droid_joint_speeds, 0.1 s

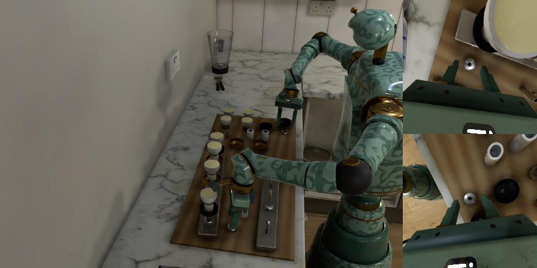R joints 101 67 -112 137 100 -70 10, 335 -204 966, 5 29 -96, 98 -18 0, 51. L joints 95 72 -102 98 106 -83 64, 480 437 963, 16 3 -99, 21 -98 0, 51. Torso joints 359. Base. Camera 373 1375 1821, 18 -84 -51, -98 -20 -1

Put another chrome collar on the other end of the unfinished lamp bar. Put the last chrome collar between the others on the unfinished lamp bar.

[-0.04, -0.01, -0.01, -0.04, -0.04, 0.03, -0.07, 0.54, 0.00, -0.01, 0.00, -0.01, 0.00, 0.00, 0.00, 0.54, 0.000, 0.000, 0.000, 0.00]
